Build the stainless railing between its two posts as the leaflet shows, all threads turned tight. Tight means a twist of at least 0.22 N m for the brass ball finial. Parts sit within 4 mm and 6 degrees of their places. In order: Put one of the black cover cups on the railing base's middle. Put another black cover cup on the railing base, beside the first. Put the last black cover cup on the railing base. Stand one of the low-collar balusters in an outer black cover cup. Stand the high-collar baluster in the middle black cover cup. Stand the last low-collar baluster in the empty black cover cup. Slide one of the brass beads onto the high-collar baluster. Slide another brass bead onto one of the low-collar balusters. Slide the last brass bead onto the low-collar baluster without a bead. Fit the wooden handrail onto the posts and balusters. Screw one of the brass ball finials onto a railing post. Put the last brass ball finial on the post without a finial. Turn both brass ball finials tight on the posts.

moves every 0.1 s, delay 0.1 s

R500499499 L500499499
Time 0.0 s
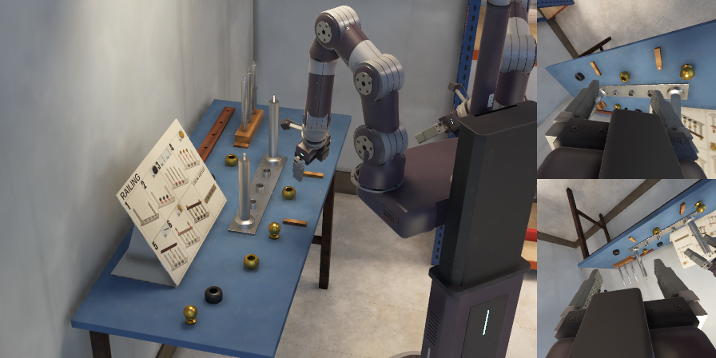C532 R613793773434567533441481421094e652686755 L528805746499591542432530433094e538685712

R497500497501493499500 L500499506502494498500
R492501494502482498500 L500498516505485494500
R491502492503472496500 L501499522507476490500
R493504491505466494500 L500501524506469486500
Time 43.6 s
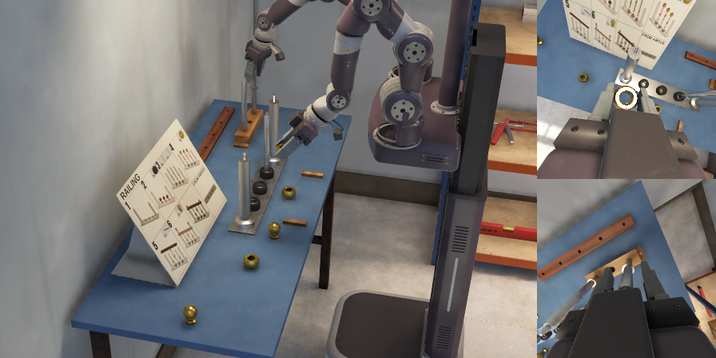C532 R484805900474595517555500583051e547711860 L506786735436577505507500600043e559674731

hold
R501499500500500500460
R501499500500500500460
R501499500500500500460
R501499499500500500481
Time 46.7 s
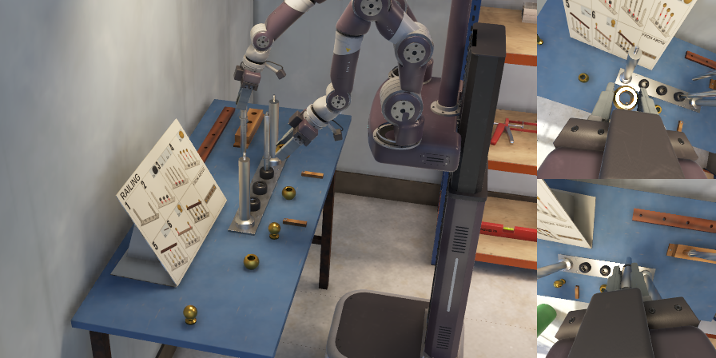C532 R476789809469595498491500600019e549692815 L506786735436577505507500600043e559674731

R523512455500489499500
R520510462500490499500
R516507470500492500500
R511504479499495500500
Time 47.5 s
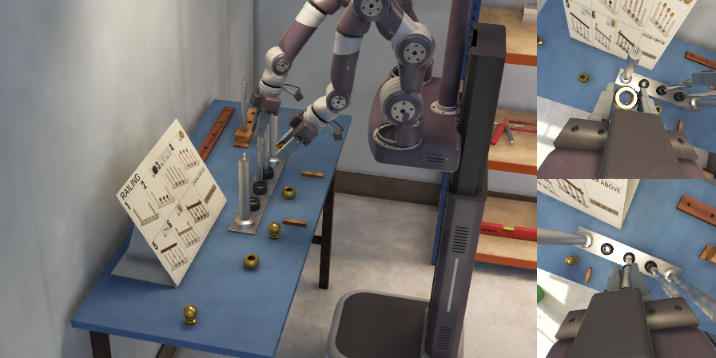C532 R487796783470595490470500595019e552693803 L506786735436577505507500600043e559674731

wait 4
R502498501
hold
hold
R501499501
hold
hold
R501501501
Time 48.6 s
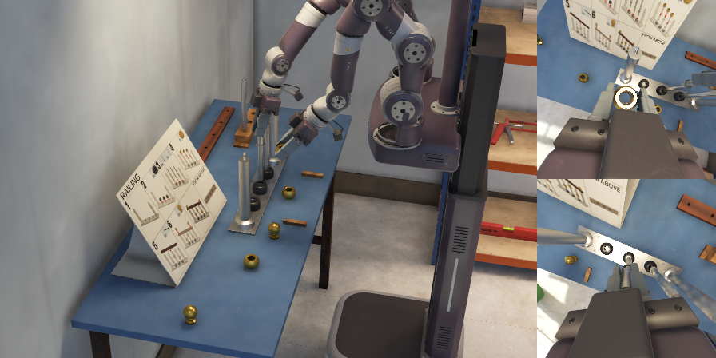C532 R487796783471595490470500595019e552693803 L506786735436577505507500600043e559674731

R501504500500501500500
R501505500
R501505500
R501504501
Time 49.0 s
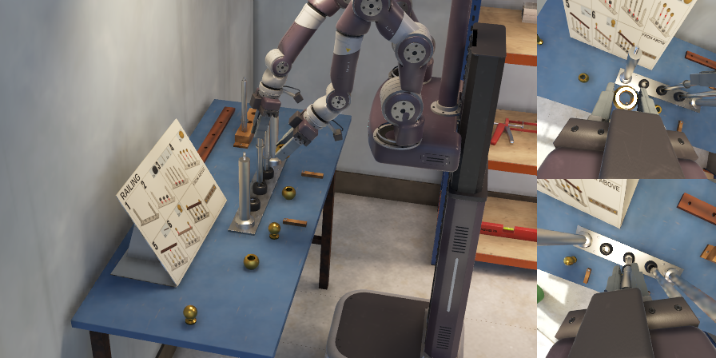C532 R487798783471595491470500596019e551694803 L506786735436577505507500600043e559674731

R501505501
R501507501
R501509500
R501509500
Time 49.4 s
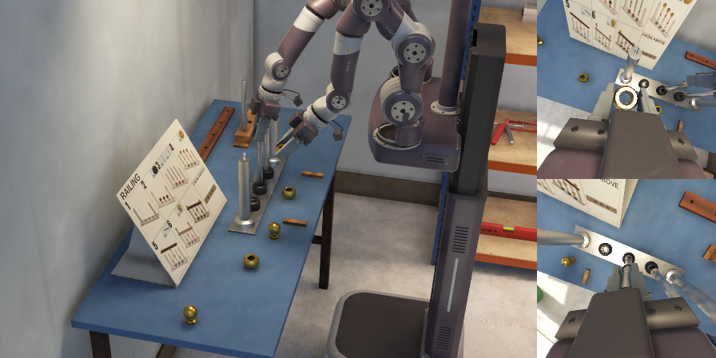C532 R487801783471595491470500596019e550696803 L506786735436577505507500600043e559674731

R502509501
R502507501
R501505501
R501502500
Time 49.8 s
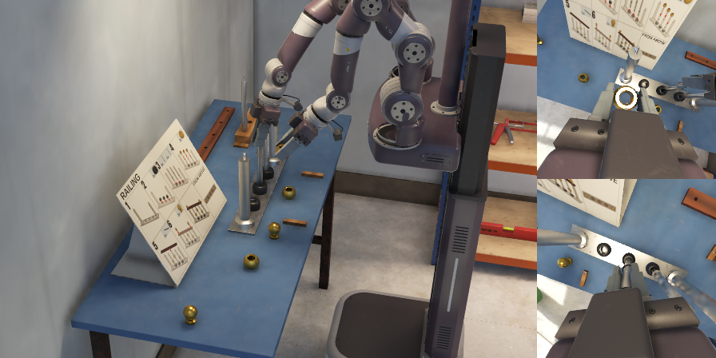C532 R487805783471595491470500596019e548698802 L506786735436577505507500600043e559674731

hold
hold
hold
R501500501500500500531
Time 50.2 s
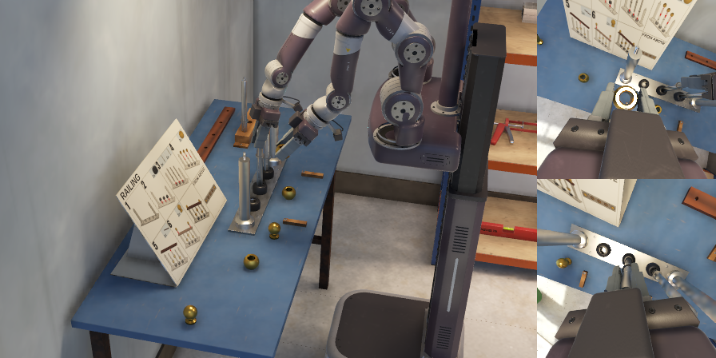C532 R487806783471595491470500596019e548699802 L506786735436577505507500600043e559674731

hold
hold
hold
R509495503
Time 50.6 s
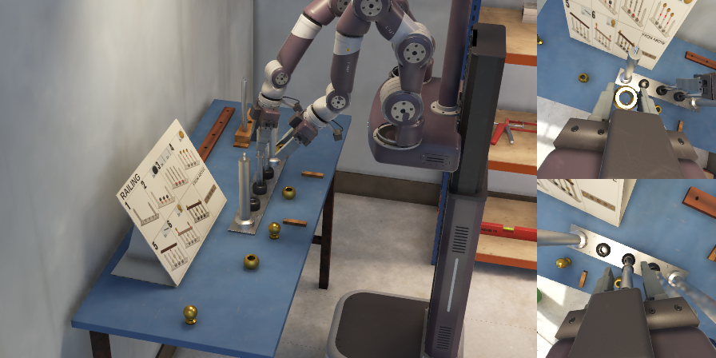C532 R487806783471595491470500596050e548699802 L506786735436577505507500600043e559674731

R523489509
R529478513
R526465514500501500500
R518459516500503500500
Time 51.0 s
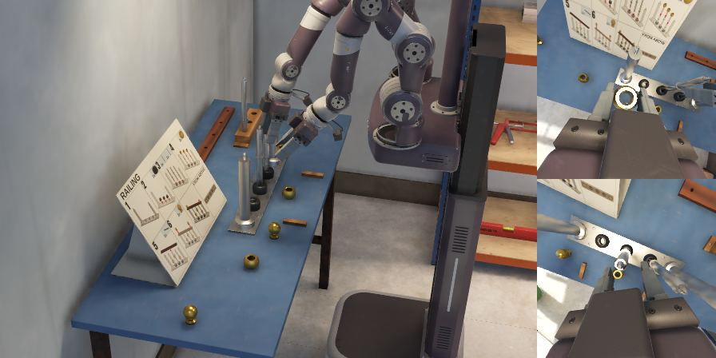C532 R495800786470595491470500596050e553693804 L506786735436577505507500600043e559674731

R508458520500505499500
R499467529500507499500
R493479540500510499500
R491489549500513500500
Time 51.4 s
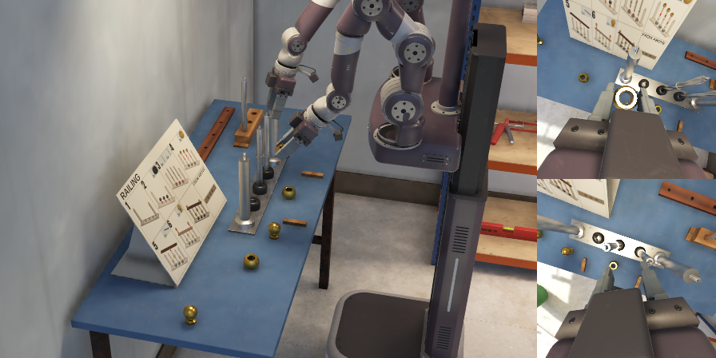C532 R498784796470595493478500598050e563682810 L506786735436577505507500600043e559674731

R491493554500515500500
R492497556501515500500
R492502557501515500500
R492509556501515500500
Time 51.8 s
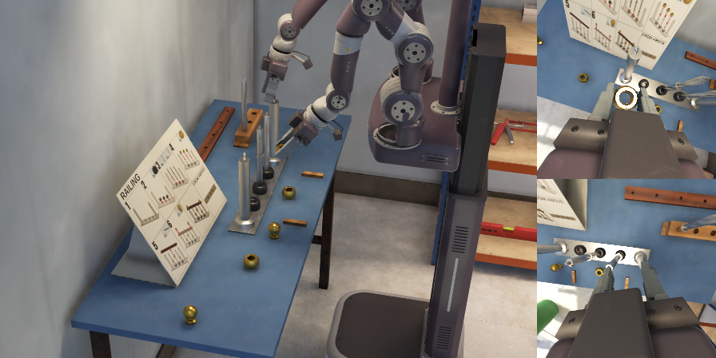C532 R494783819469595499499501600050e563680819 L506786735436577505507500600043e559674731

R492516554501514500500
R492521552501513501500
R493525551501512501500
R494526549501512501500
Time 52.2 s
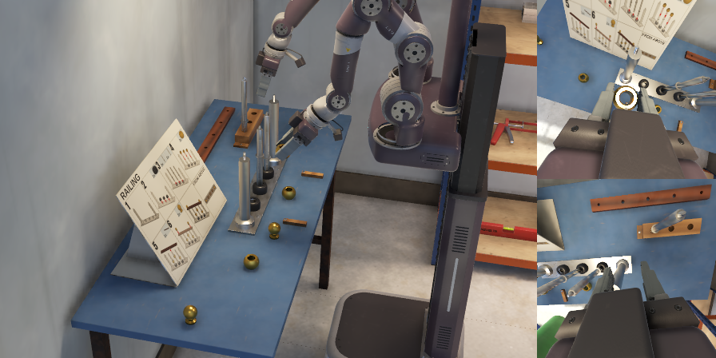C532 R491790842470595505518501598050e558685829 L506786735436577505507500600043e559674731

R494526546501511500500
R495522539501509500500
R497516529501507501500
R498509518501504501500
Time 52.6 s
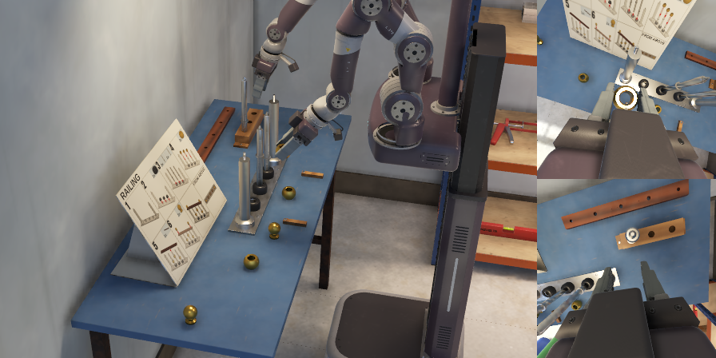C532 R489800860471595509532501595050e551694839 L506786735436577505507500600043e559674731

R500504508
hold
hold
hold
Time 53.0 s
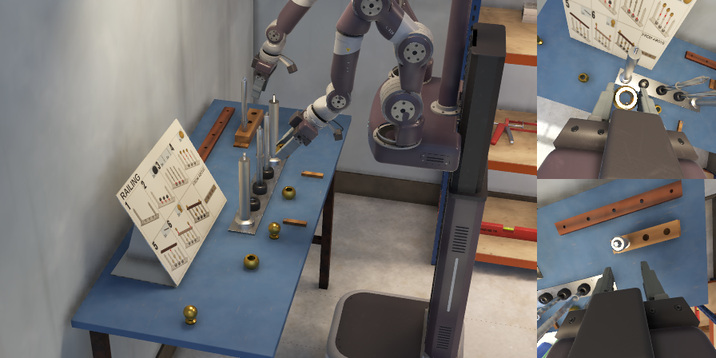C532 R488802863471595510534500594050e550697841 L506786735436577505507500600043e559674731

hold
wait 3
R500499499
hold
hold
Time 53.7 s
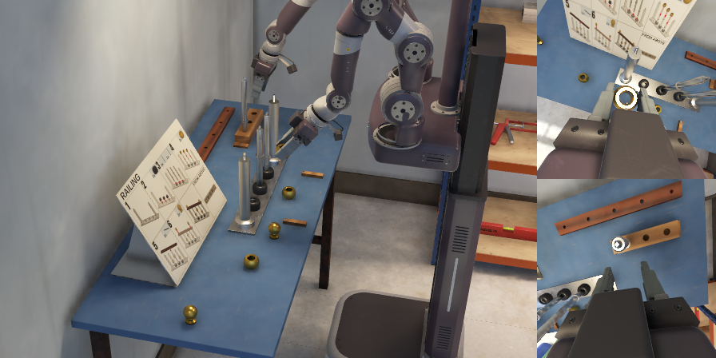C532 R488802863471595510534500594050e550697841 L506786735436577505507500600043e559674731

hold
R489502504
R478504508
R475506509
R478505508
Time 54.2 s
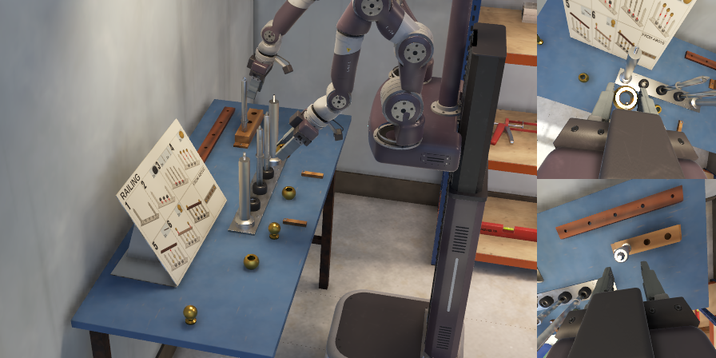C532 R483803865471595510534500594050e547700842 L506786735436577505507500600043e559674731

R483503506
R489502504
R494500502
hold
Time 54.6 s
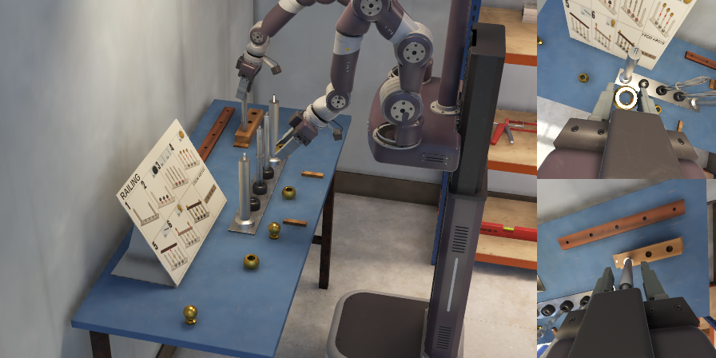C532 R476805868471595510534500594050e543706844 L506786735436577505507500600043e559674731

hold
hold
hold
R501499500500500500460
R501499500500500500460
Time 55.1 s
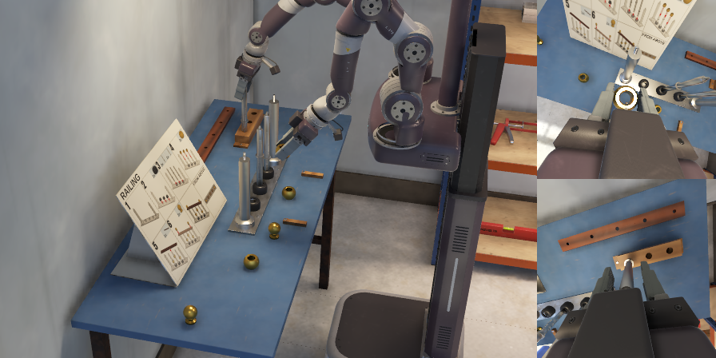C532 R475805868471595511534500594050e542707844 L506786735436577505507500600043e559674731

R501499500500500501460
R501499500500500501482
hold
hold
R501492499
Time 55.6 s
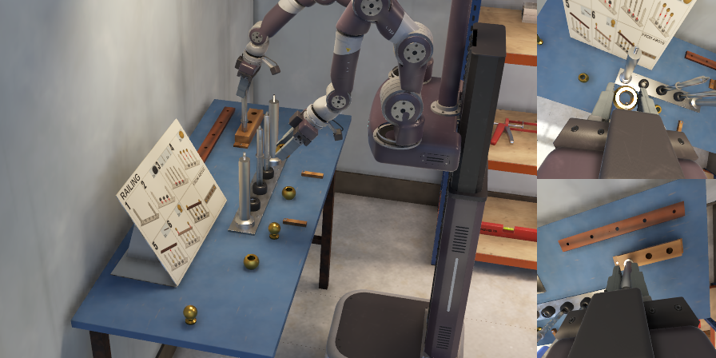C532 R475805868470595511534500594019e543707844 L506786735436577505507500600043e559674731

R501480499
R501468497
R501462494499499500500
R502464483499497500500
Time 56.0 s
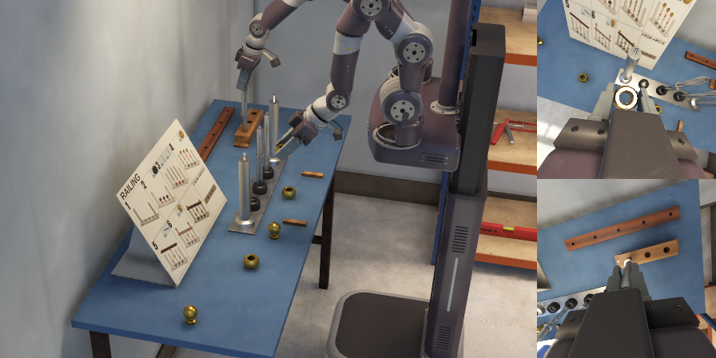C532 R475796867470595511534500594019e545702843 L506786735436577505507500600043e559674731

R503472470500494500500
R504482457500491500500
R503490448500489499500
R500496444500488499500
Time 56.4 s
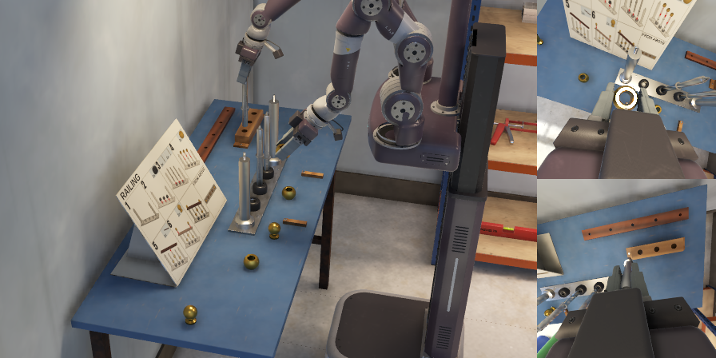C532 R476786853469595507524500597019e549694836 L506786735436577505507500600043e559674731

R498498443500487500500
R497500442499487500500
R496500442499487500500
R496501443499487500500
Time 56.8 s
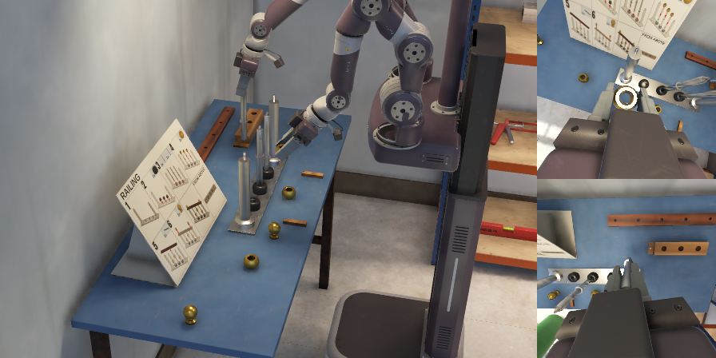C532 R474786828469595502506500600019e549692825 L506786735436577505507500600043e559674731

R497503443499487500500
R498504443500488500500
R499504443500488501500
R502506443499488501500
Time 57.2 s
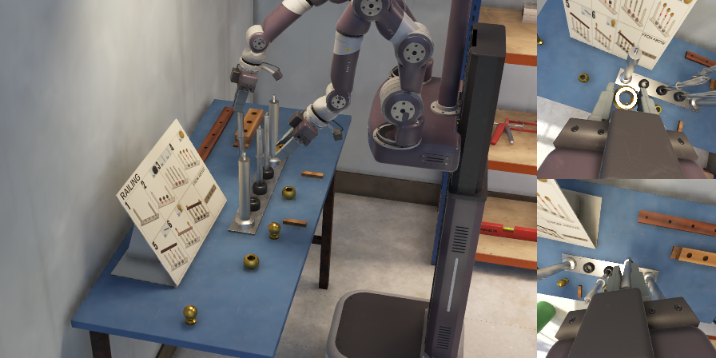C532 R472788804470595497489499599019e547694814 L506786735436577505507500600043e559674731

R505506444499488500500
R510508445499487500500
R514509446499487500500
R517509450500489500500
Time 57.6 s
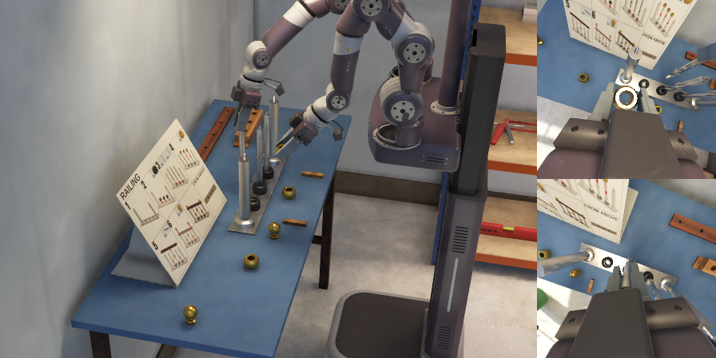C532 R474791780471595491471500596019e546698803 L506786735436577505507500600043e559674731

R517507457500490500500
R516506468499492500500
R513505478499495500500
R508502488499497500500
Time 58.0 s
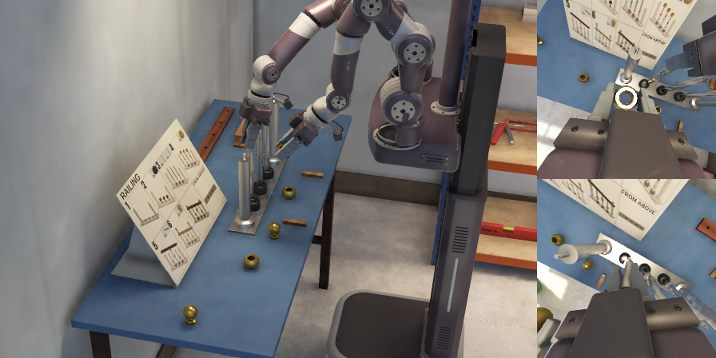C532 R481795763472595487459500591019e548700794 L506786735436577505507500600043e559674731

R504500495
hold
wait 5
R501498502
hold
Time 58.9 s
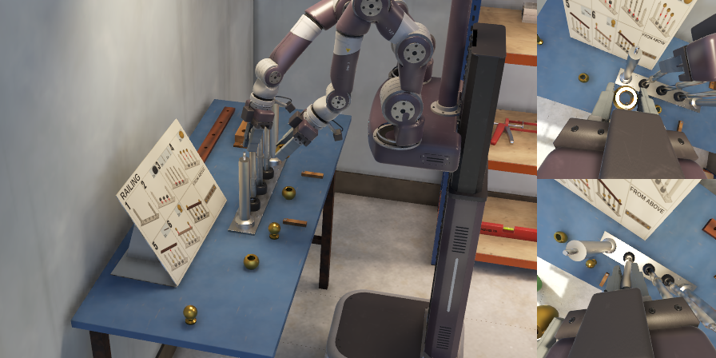C532 R482795760473595486457501590019e549701793 L506786735436577505507500600043e559674731

hold
R502499501
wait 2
R501501500
R501504499500500501500
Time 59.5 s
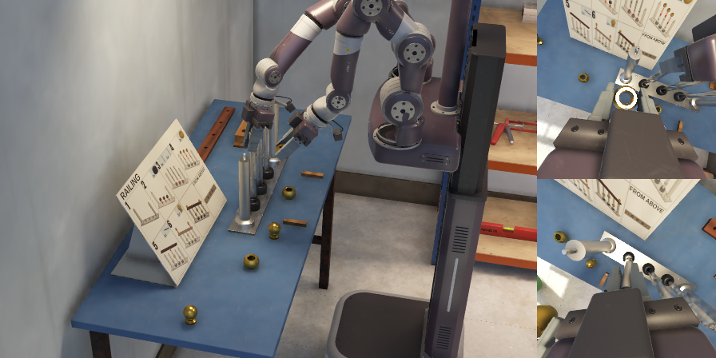C532 R482795761473595486457500590019e549701793 L506786735436577505507500600043e559674731

R501505500
R501505501
R501505501
R501505501
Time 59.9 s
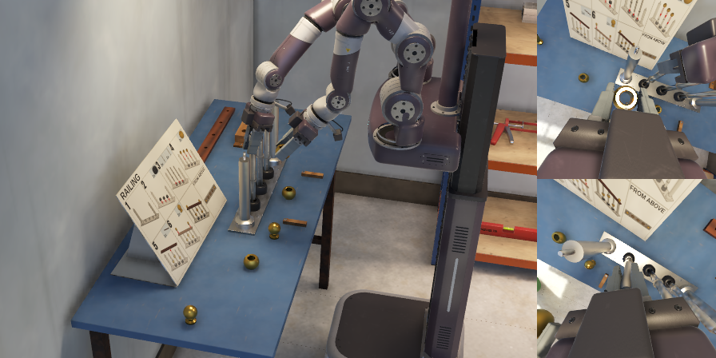C532 R482798760472595486457500590019e548702792 L506786735436577505507500600043e559674731

R502507501
R502509501
R501510501
R501509500e494504497 Le501500500
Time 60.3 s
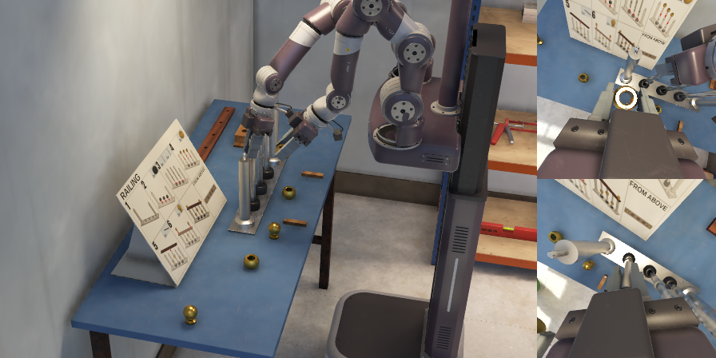C532 R482802760472595486457500590019e547704792 L506786735436577505507500600043e559674731

R501507500
R502505501
R501502501
hold
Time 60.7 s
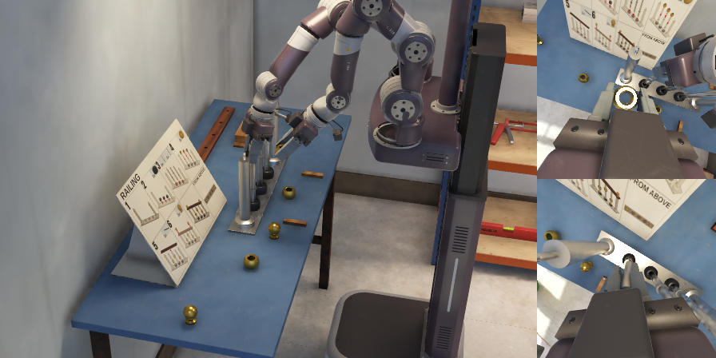C532 R481805760472595486457500590019e545706791 L506786735436577505507500600043e559674731

hold
R501500501500500500540
R501500501500500500540
R501500501500500500540
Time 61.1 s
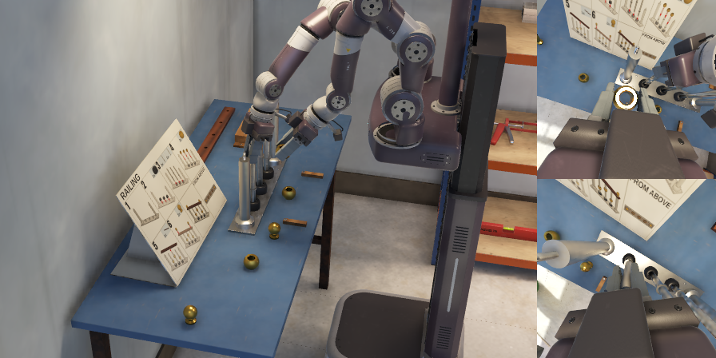C532 R481805760472595486457500590025e545706791 L506786735436577505507500600043e559674731

R501499501500500501512
hold
hold
R503497501
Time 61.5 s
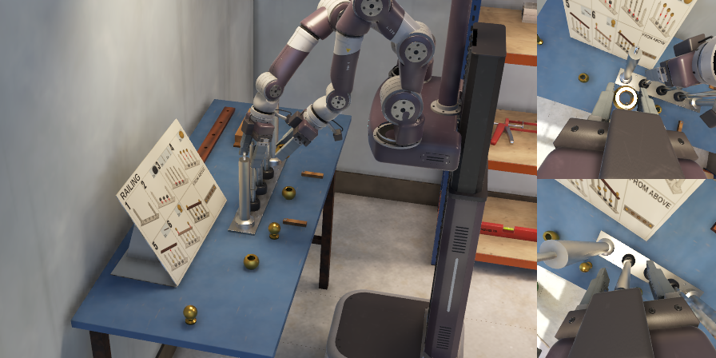C532 R481806760471595486457500590068e545706791 L506786735436577505507500600043e559674731

R510486505
R518473510
R522461512
R523455512499500501500
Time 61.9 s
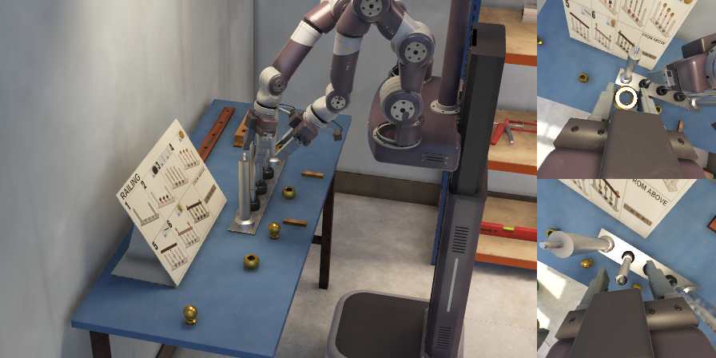C532 R485800762471595486457500590068e549700793 L506786735436577505507500600043e559674731

R521460517499502502500
R519472525499504503500 L500499503
R520489535499505503500 L496497515499505500500
R523502543498507504500 L492495529499510500500
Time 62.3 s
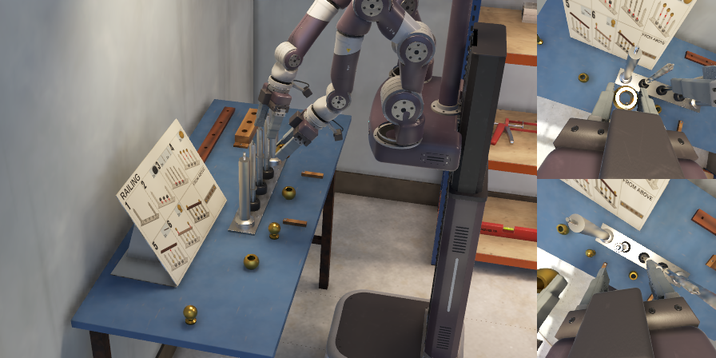C532 R494785769467593486459500591068e560686799 L506786735436577505507500600043e559674732

R526509547498508505500 L488494542500513500500
R528511548498509505500 L486494549500515500500
R529511547499510505500 L485496552500516500500
R528511547499510506500 L485498552501515500500
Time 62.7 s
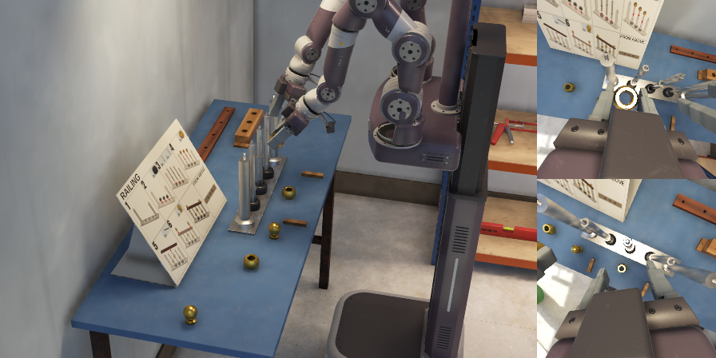C532 R504788787460590486470501595068e567680808 L501784751438577514524501597043e558674737

R527511546500510506500 L486500551501514500500
R525510543500511505500 L486501550501513500500
R520508533500509504500 L488503543501510500500
R514505523500507502500 L490503534500508500500
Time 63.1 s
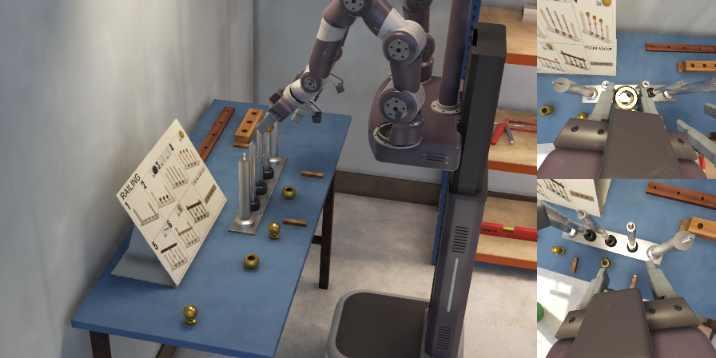C532 R515792806451587491484501599068e571679815 L494785772443577527543501590043e553677745

R507502512 L493502524500506501500
L496501516501504501500
L499500508
hold
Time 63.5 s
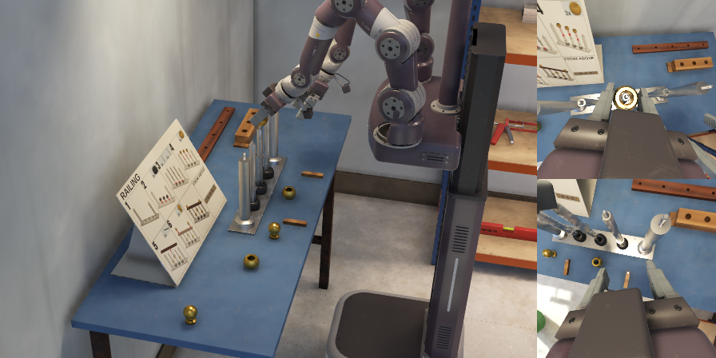C532 R519794812449586494490501599068e572679817 L491786783445577532551501586043e549680750

R502499500500500501500
hold
L501499500
hold
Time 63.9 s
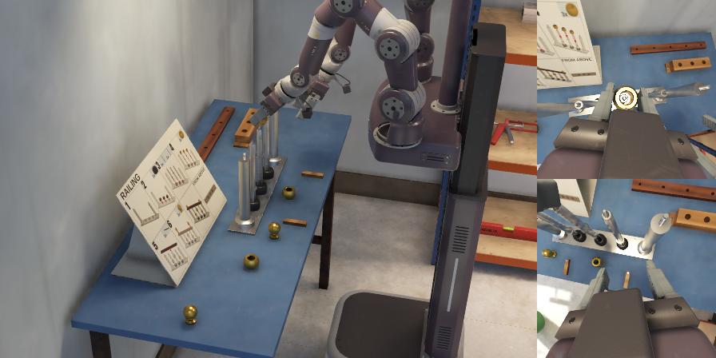C532 R519794812448585494490500599068e572679817 L491786784445577532551500586043e549680750

hold
hold
hold
R501500499
hold
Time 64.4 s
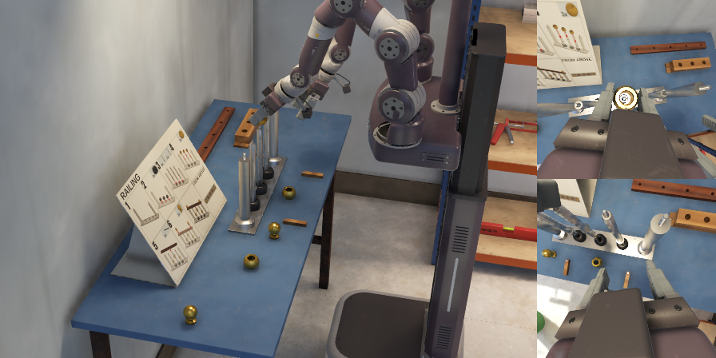C532 R519794812448585494490500599068e572679817 L491786784445577532551500586043e549680750

hold
hold
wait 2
L501506499
L501512499
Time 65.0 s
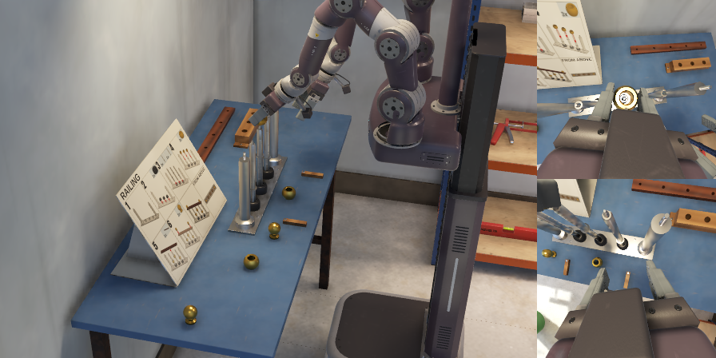C532 R519794812448585494490500599068e571680817 L491787784445577532551500586043e549680750

L501511500
L501507500
L502506499
R501499499 L502505499
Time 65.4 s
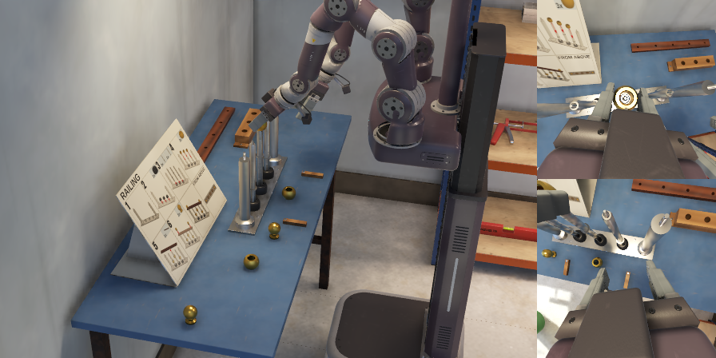C532 R519794812448585494490500599068e571680817 L491792784445577532551500586043e546683752

L501505500
L501506500
L501504500
R501499500
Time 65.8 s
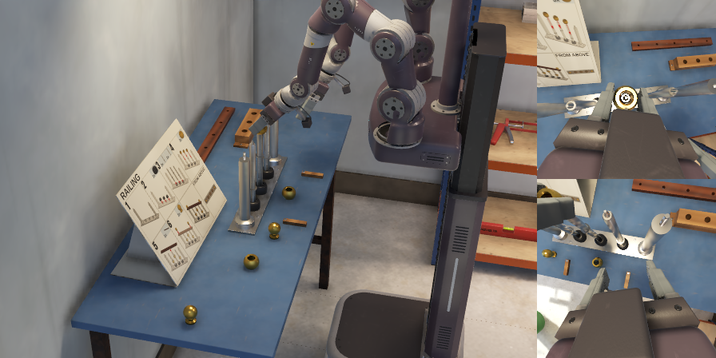C532 R519794812448585494490500599068e571680817 L491794784445577532551500586043e544685753

hold
hold
hold
L501516500
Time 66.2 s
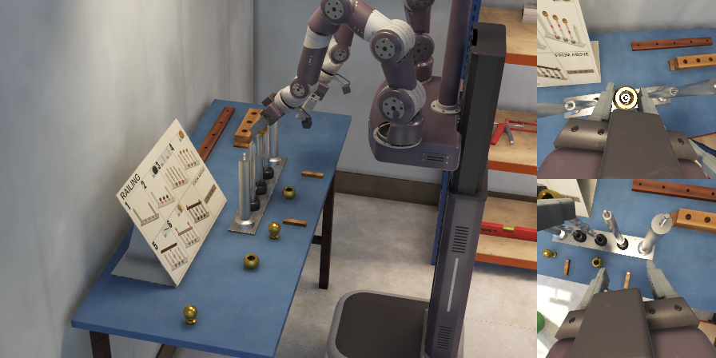C532 R519794812448585494490500599068e571680817 L491794784445577532551500586043e544685753

L501532500
L501539499
L501535499
L502527499
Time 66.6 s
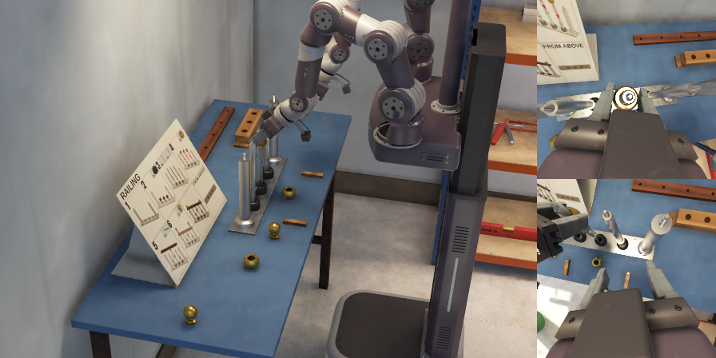C532 R518794812448585494490500599068e571680817 L490807784445577532551500586043e538694757

L503517499
L502508499
hold
hold
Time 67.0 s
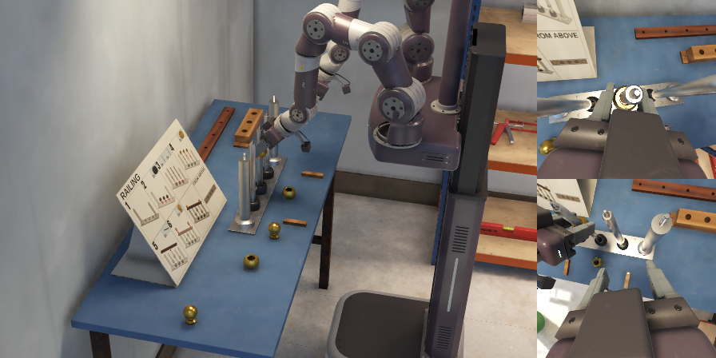C532 R519794812448585494490500599068e571680817 L491814784445577532551500586043e534701759

hold
L501500500499500500525
hold
hold
hold
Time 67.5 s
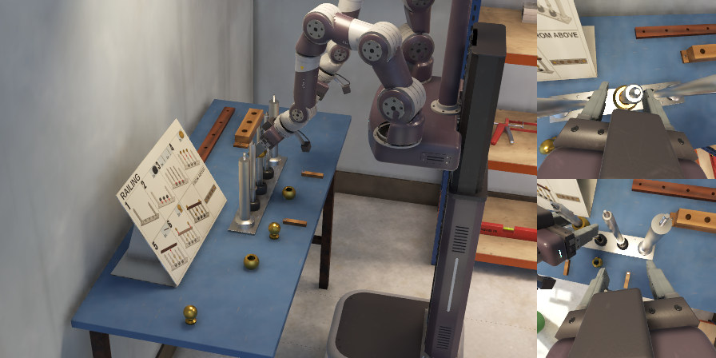C532 R519794812448585494490500599068e571680817 L491814784445577532551501586068e534701759

R501501498 L503498498
R501510491500497501500 L515495491500499500500
R501521482500494503500 L527493481
R501530474500492505500 L530494469500497500500
